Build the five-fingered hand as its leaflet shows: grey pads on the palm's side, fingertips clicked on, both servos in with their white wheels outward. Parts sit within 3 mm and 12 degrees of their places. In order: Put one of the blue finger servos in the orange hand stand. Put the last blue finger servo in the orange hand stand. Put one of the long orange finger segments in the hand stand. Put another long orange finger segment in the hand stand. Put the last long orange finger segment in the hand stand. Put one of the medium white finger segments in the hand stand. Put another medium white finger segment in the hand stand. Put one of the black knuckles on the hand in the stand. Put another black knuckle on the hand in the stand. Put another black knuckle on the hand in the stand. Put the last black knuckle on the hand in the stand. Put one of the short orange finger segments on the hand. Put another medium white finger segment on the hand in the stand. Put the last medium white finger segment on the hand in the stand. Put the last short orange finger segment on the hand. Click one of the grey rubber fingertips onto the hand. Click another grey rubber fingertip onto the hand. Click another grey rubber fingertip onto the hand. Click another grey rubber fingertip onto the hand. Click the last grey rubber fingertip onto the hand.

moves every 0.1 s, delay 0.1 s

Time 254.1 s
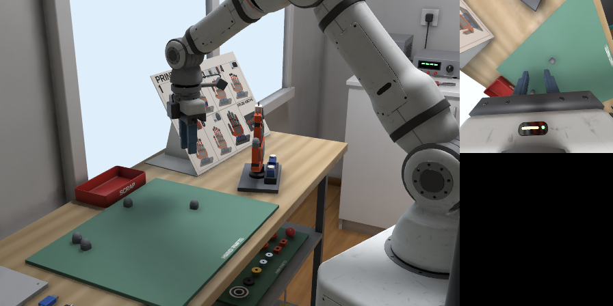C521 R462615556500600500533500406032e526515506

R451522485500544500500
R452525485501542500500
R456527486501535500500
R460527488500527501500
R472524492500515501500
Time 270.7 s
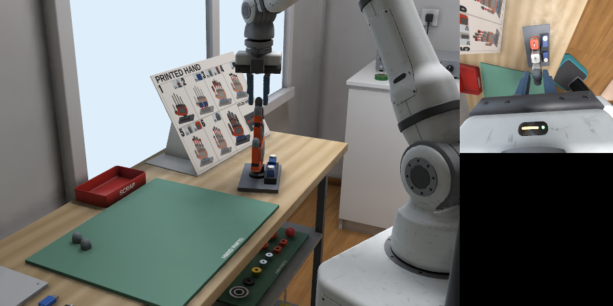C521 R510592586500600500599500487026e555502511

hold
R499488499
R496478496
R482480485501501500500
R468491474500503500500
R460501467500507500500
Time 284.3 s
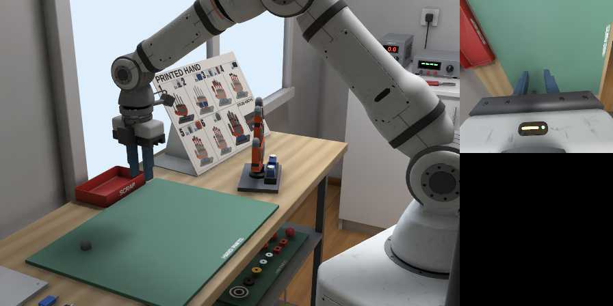C521 R441618520501600500580500440032e517515489

R465525466500504500500
R465525466499504500500
R465525466499503501500
R468523468500502501500
R475518475
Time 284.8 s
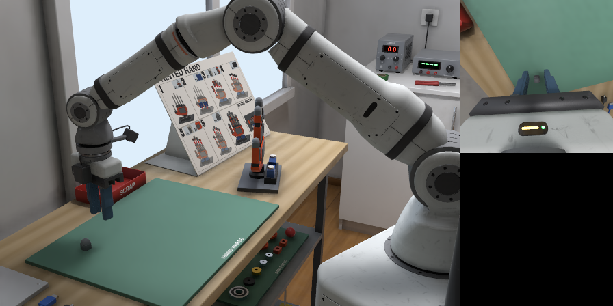C521 R423632501501600500576500435032e502530482

R483513483
R492506492
R498502497
hold
hold
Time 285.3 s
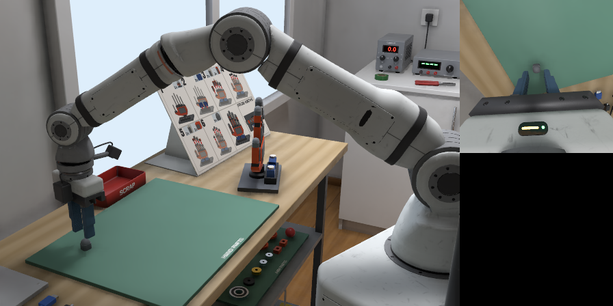C521 R418635496500600500576500435032e499534480

hold
hold
R500506500500502500500
R500513500500503500500
R500517500500503500500
R500517500
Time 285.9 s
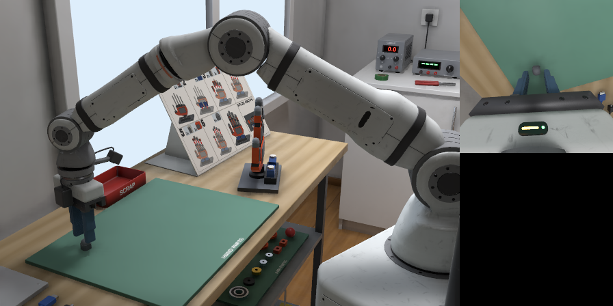C521 R418640497500600500574500432032e498536481

R500512500
R500506500
hold
hold
R500500500500500500468
hold
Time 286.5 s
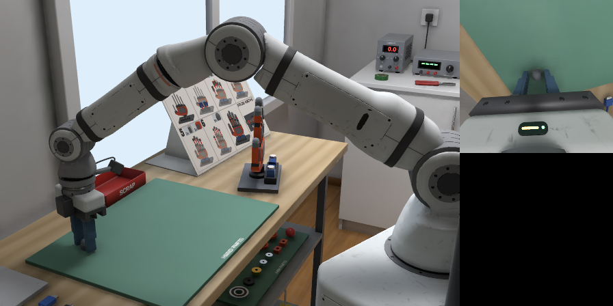C521 R418643497500600500573500432032e497538481

hold
hold
hold
hold
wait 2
R501487501
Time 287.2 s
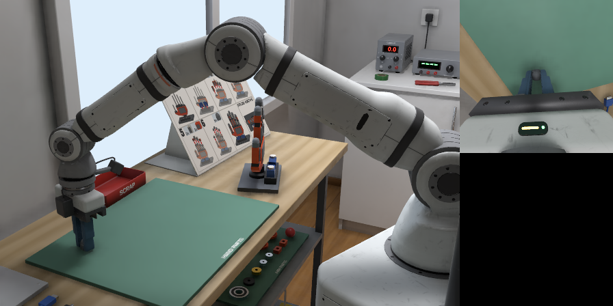C521 R418643497500600500573500432018e497538481

R503473504
R509462513500499500500
R516461523
R522466532500498500500
R527473538500498500500
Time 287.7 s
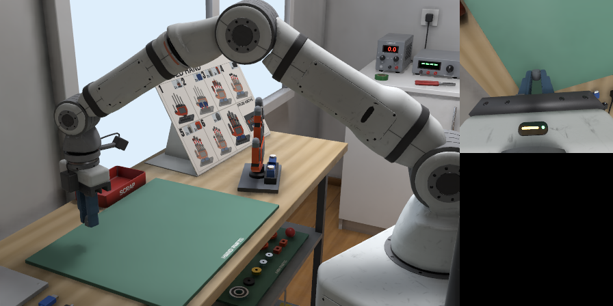C521 R423628504500600500574500433018e505527484

R530480540500497499500
R531484541500497499500
R532488542500497500500
R534489542500496500500
R534490541500496500500
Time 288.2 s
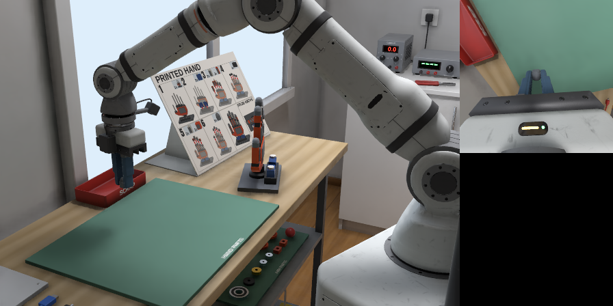C521 R439619526500600500578500437018e516517494

R534490541500495500500
R534490541500492499500
R533489542501490499500
R531488542501489500500
R531487542500489500500
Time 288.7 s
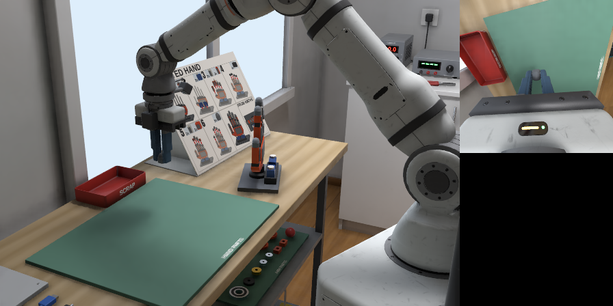C521 R457613549500600500586500449018e527513503

R530487543500490500500
R529487544500491500500
R528486545500491500500
R528486544500491499500
R528487544501492500500
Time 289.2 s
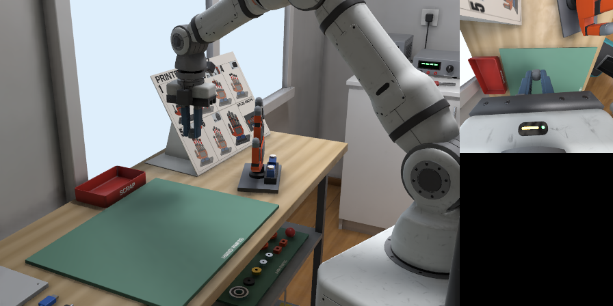C521 R472606572500600499594500465018e535514513

R529487543501493500500
R532487542500493500500
R535488539500492500500
R540490533500492500500
R544490527500492500500
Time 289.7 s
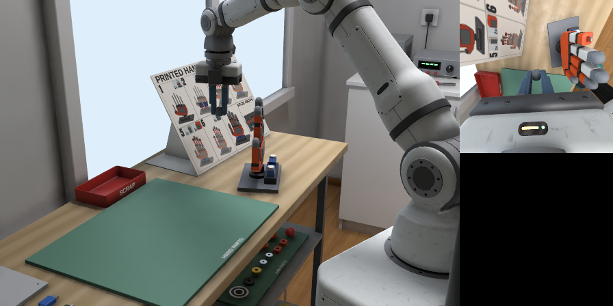C521 R489599595500600500598500480018e543516523

R545491516501494500500
R543494505501496499500
R534496497
R524498495
R512499496
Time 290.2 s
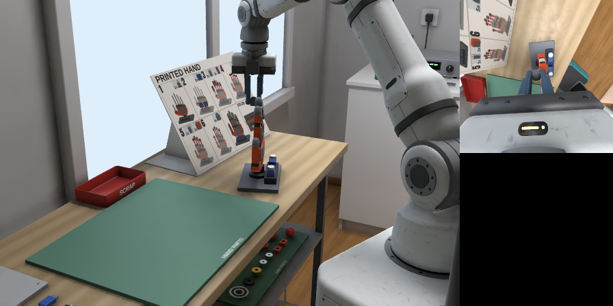C521 R509596600500600500599500487018e552511522

hold
hold
hold
R500502500499500501500
R500504499
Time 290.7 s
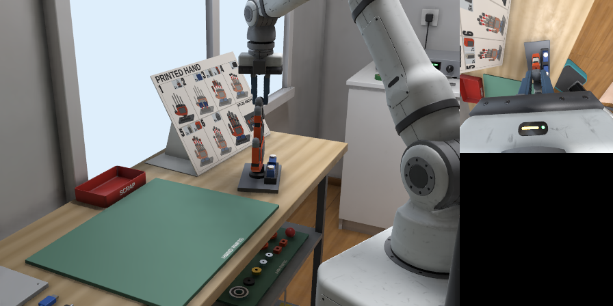C521 R512596599501600500599499487018e553509521

R500505500
R499504500
R499504500
R500505500
R500506499
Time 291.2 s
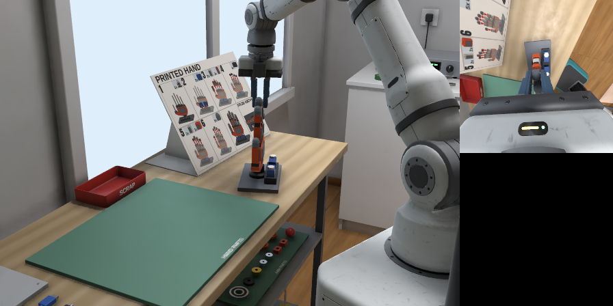C521 R512598599500600499599500487018e553510522

R500505500
R500504500
hold
hold
R500505500
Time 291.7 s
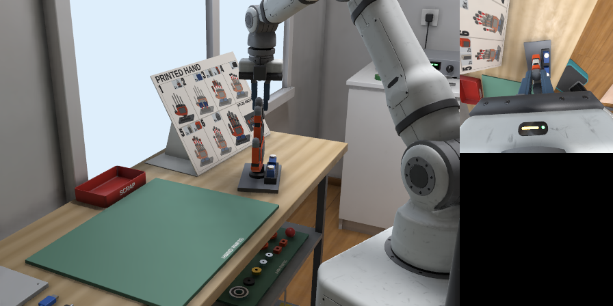C521 R512600599500600500599500487018e553510522

R500508500
R500509500
R500510500
hold
hold
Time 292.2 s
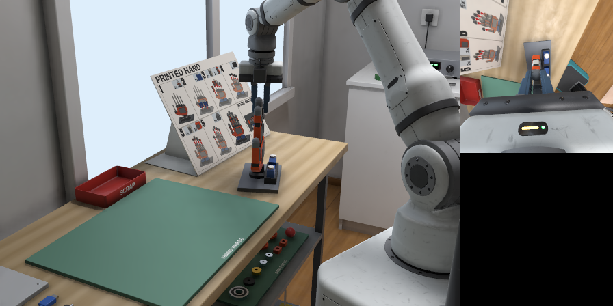C521 R512601599500600500599500487018e553511522

R500502500
R500499500
R500498500
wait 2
R500498500500499500514
R500498500500499500508
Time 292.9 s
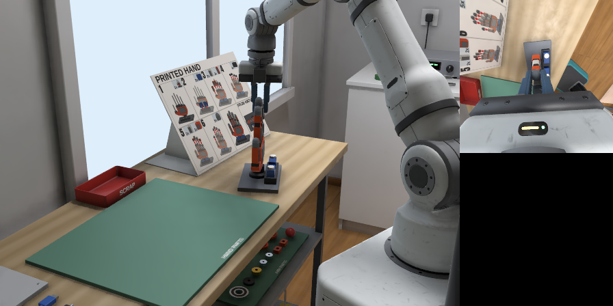C521 R512601599500600499599500488021e553511522

R500499500500500500500
hold
hold
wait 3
R501488499500500500540
R501475498500500500540
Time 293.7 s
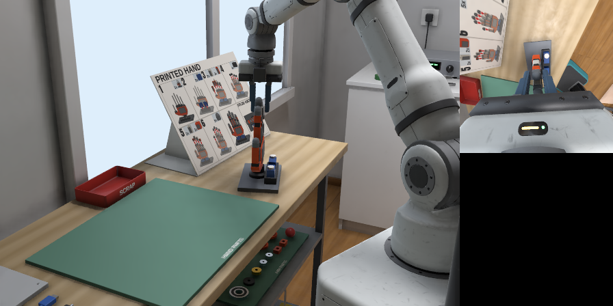C521 R512601599500600499599500488026e553510522

R504462492501500500540
R508458484500500500540
R514462473500500500540
R519470466500500500532
R521478462
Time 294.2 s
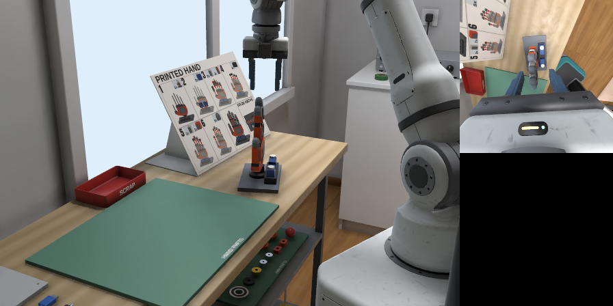C521 R517582591500600500599500488061e560499509

R520484462
R516490470
R511494479
R506498490
hold
